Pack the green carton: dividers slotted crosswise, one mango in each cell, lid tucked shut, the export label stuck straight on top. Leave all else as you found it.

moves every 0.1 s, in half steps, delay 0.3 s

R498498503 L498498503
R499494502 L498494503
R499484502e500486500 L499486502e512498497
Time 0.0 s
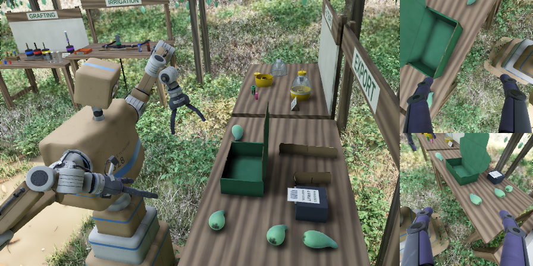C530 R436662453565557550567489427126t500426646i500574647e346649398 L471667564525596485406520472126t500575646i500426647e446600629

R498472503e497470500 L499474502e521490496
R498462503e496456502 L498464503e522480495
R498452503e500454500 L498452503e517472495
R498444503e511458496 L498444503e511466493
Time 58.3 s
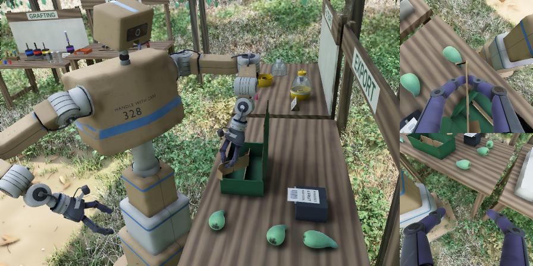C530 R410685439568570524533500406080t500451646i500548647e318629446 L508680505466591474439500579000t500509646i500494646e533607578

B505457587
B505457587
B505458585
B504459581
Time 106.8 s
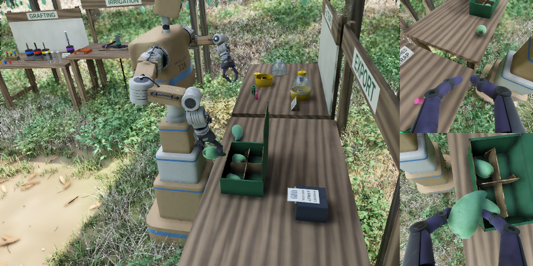C530 R494690541518593532591497458053t500465646i500535646e432610535 L535685742517569430403500477014t500515646i500485647e473635811

R514494508497490500500
R530492511494480501500
R548490517493472502500
R555488521490466503500e585492509
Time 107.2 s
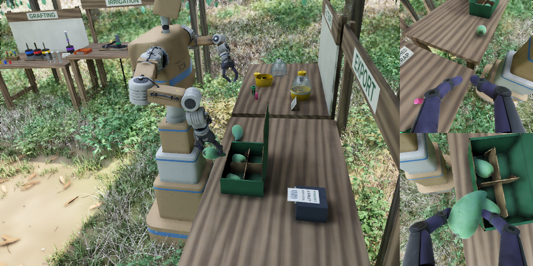C530 R494690541517593532592497460053t500465646i500535646e434610535 L535685742517569430403500476014t500515646i500485647e473635811

R559488522490462503500e594480516
R559488522489462501500e592472519
R560488525487462500500e587468529
R557490525487462500500e585472532
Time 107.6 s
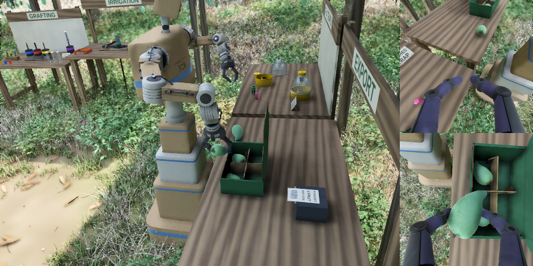C530 R505688545508595530598497482053t500465646i500535646e450609537 L535685742517569430403500476014t500515646i500485647e473635811

R557490525488462498500e582470542
R557494525487462497500e576476545
R555492524485462496500e568482544
R554496528487462494500e564488548
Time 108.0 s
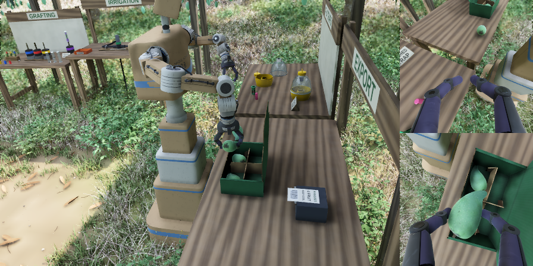C530 R518687549501597523599497510053t500465646i500535646e467603544 L535685742517569430403500476014t500515646i500485647e473635811

R554496528487464494500e559492547
R552500528487464494500
R552504531488464493500
R552510531487462490500
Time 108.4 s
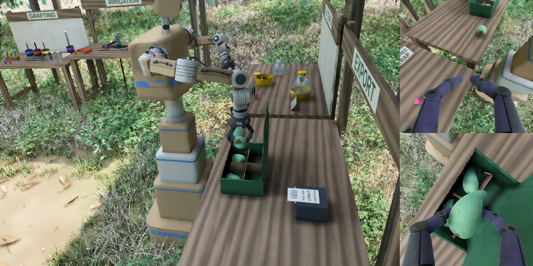C530 R529687554498599514593496536053t500465646i500535646e480599553 L535685742517569430403500476014t500515646i500485647e473634811

R551522533487462490500
R548532533490466490500
R537540527493470492500
R520536516497478495500
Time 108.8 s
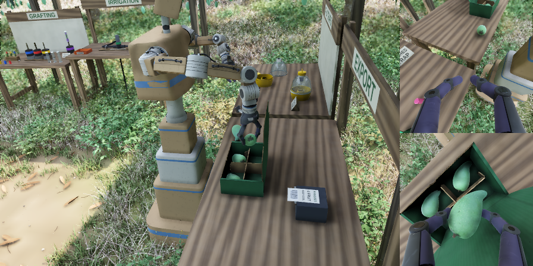C530 R541690561501600505580496560053t500465646i500535646e489600562 L535685742517569430403500476014t500515646i500485647e473635811

R507522508498488496500
hold
hold
R497496498
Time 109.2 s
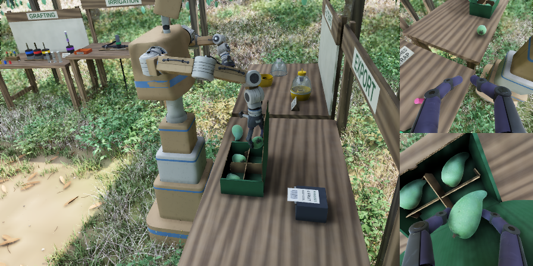C530 R547697565504600502569496573053t500465646i500535646e493605567 L536685742517569430403500476014t500515646i500485647e473635811

hold
hold
hold
hold
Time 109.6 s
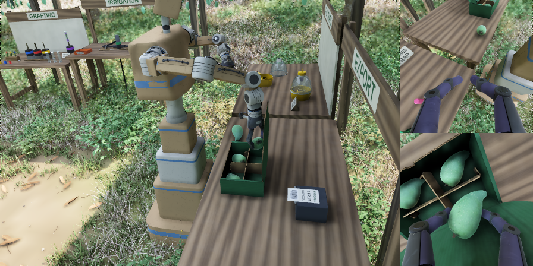C530 R547697565505600502569495573053t500465646i500535646e493605567 L535685742517569430403500476014t500515646i500485647e473635811

R494496498
R492496497
hold
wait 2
R496514502499500502500
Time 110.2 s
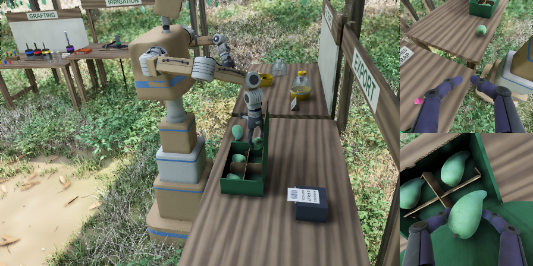C530 R546697564505600502569495572053t500465646i500535646e492605566 L535685742517569430403500476014t500515646i500485647e473635811

R498532503496500502500
R498548503
R496554502497498500500
R496556502
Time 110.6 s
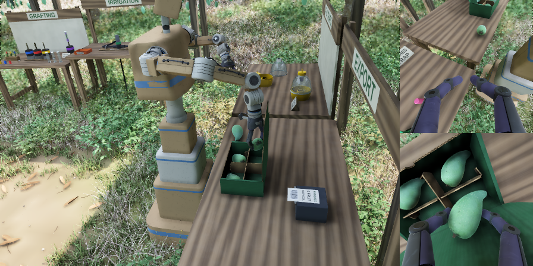C530 R547701565504600501569497573053t500465646i500535646e494607568 L535685742517569430403500476014t500515646i500485647e473635811

R496554499
R497548500
R496540499
R497532500
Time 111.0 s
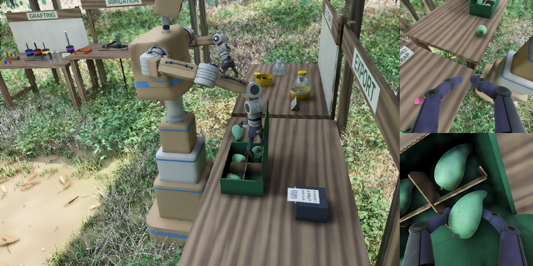C530 R547713565504600499568498573053t500465646i500535646e495616572 L535685742517569430403500476014t500515646i500485647e473635811

R497524500
R494514501
hold
hold
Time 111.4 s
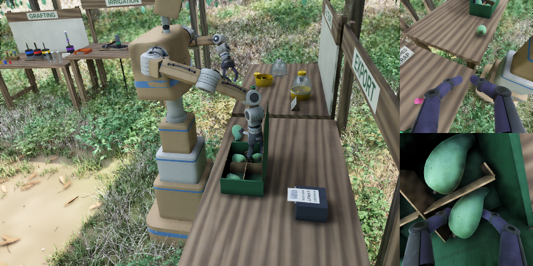C530 R547720565504600500568498573053t500465646i500534646e496622576 L535685742517569430403500476014t500515646i500485647e473635811

hold
R496498499t500506499i500491499
Rt500499500i500499500
Rt500498500i500502500
Rt500496500i500504500
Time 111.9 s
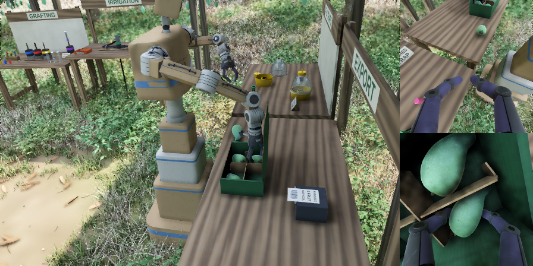C530 R546721565504600500568498573053t500465646i500534646e496623576 L535685742517569430403500476014t500515646i500485647e473635811

R497496500t500495500i500505500
Rt500496500
Rt500498500
hold
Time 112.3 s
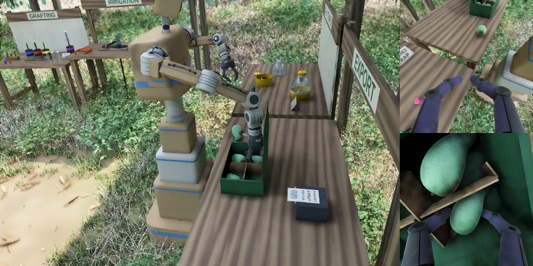C530 R546721565504600499568498573059t500462646i500537646e496623576 L535685742517569430403500476014t500515646i500485647e473635811

hold
hold
hold
hold
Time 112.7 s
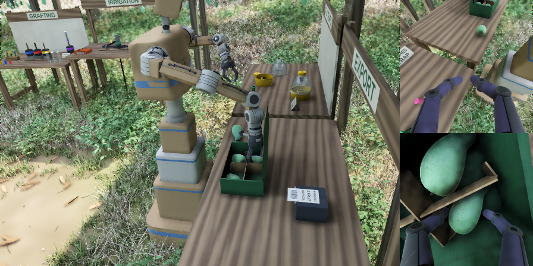C530 R547721565504600499568498573065t500459646i500540646e496623576 L535685742517569430403500476014t500515646i500485647e473635811

R496470499
R496440499
R496420499
R492416504
R485420529502504504500
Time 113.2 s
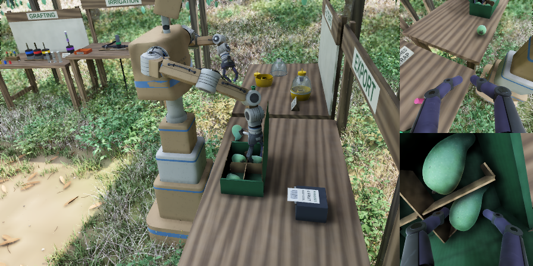C530 R547716565504600499568498573065t500459646i500540646e495618573 L535685742517569430403500476014t500515646i500485647e473635811

R478434559503506505500
R476452588508510509500e508468509
R475472603513512516500e519484533
R479488613519514521500
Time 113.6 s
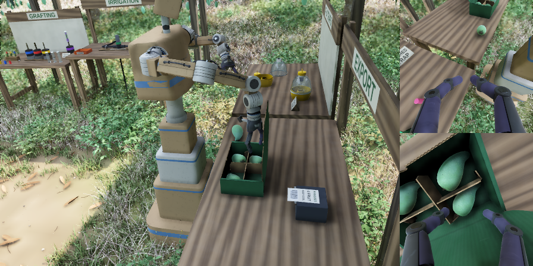C530 R545700571503600500570498572065t500459646i500540646e493607567 L535685742517569430403500476014t500515646i500485647e473635811

R482498616525516523500
R485504616528518522500
R486512611528518522500e526522564
R484516613529518521500
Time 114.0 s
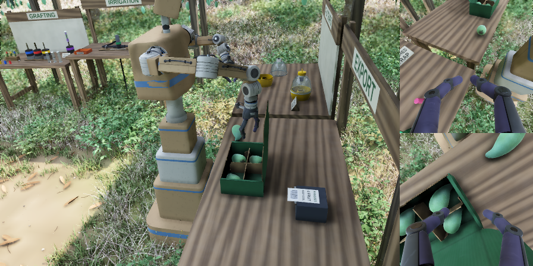C530 R541697594491599512576499564065t500459646i500540646e498607575 L535685742517569430403500476014t500515646i500485647e473635811

R484518610529518521500
R481526607529516518500
R480532602528514517500
R480536576523512513500
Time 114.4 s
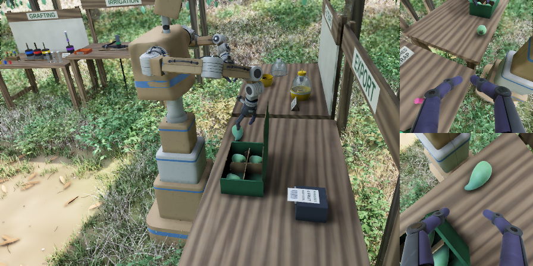C530 R538700618479592533584500554065t500459646i500540646e502612586 L535685742517569430403500476014t500515646i500485647e473635811

R483534553518508509500
R489522524510504503500
hold
hold
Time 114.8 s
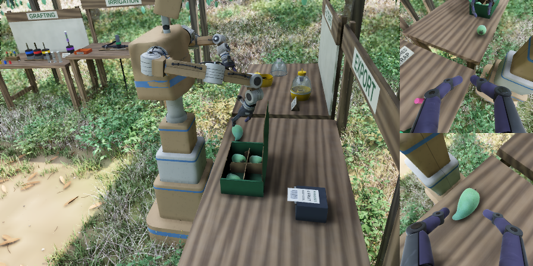C530 R535707635473583549588501547065t500459646i500540646e503622596 L535685742517569430403500476014t500515646i500485647e473635811

hold
R493510505t500494500i500506500
R493526512t500493500i500508500
R490538515500498500500
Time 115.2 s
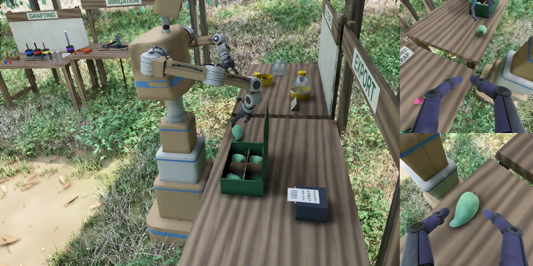C530 R534708636473582551589500546065t500459646i500540646e503624596 L535685742517569430403500476014t500515646i500485647e473635811

R490540515i500503500
R492538514i500501500
R490534513
R491530508
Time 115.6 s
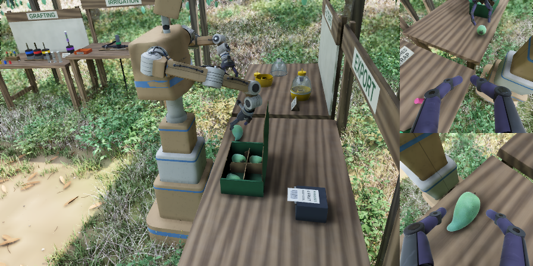C530 R533715639473582550588500547079t500452646i500548646e502629602 L535685742517569430403500476014t500515646i500485647e473635811

R492526507
R493514505
hold
hold
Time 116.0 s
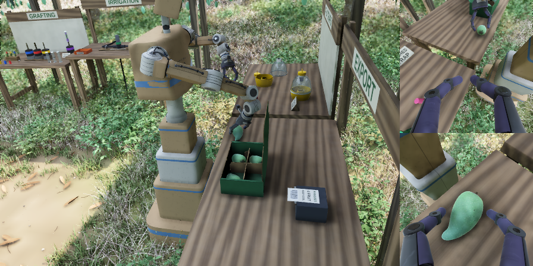C530 R532723641473582550588500547079t500452646i500548647e500634607 L535685742517569430403500476014t500515646i500485647e473635811

hold
Rt500505500i500495500
hold
Ri500495500
Rt500504500i500495500
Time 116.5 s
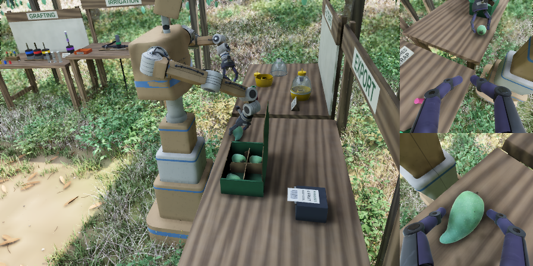C530 R532723642473582550588500547078t500453646i500547647e500634607 L535685742517569430403500476014t500515646i500485647e473635811

Rt500504500i500495500
Rt500504500i500495500
Rt500505500i500495500
Rt500505500i500495500
Rt500505500i500495500
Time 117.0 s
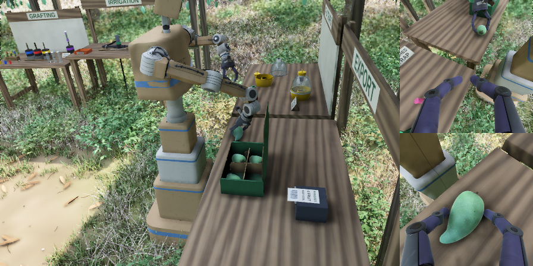C530 R532723642473582550588500547064t500459646i500540647e500634607 L535685742517569430403500476014t500515646i500485647e473635811

Rt500502500
Rt500506499i500489499
Rt500511498i500482497
Rt500512497i500482496
Rt500514498i500481496
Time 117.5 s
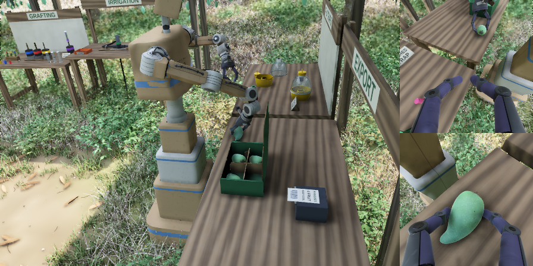C530 R532723642473582550588500547057t500463646i500537647e500634607 L535685742517569430403500476014t500515646i500485647e473635811

Rt500513498
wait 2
R494478498500498500500
R492456497498498499500
R484436488495494496500
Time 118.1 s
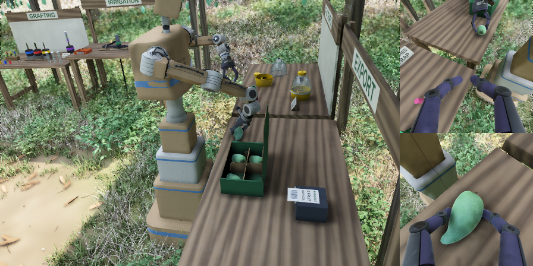C530 R532723642473582550588500547053t500465646i500535647e500634607 L535685742517569430403500476014t500515646i500485647e473635811

R469422478494488495500
R458412466491482493500e493446393
R453410460487482490500e487434400
R448414459484482488500e482428417
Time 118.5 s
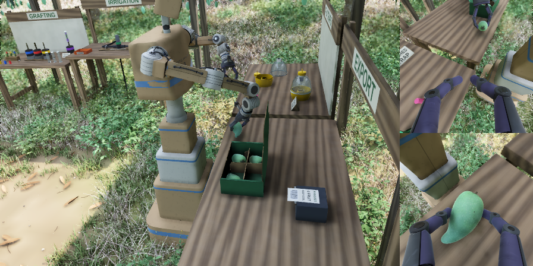C530 R530713640473584547586500551053t500465646i500535647e501627595 L536685742517569430403500476014t500515646i500485647e473635811

R449422462484482488500e483432438
R455436469489484491500e487444459
R466452475492488494500e488456473
R478472485e497470488
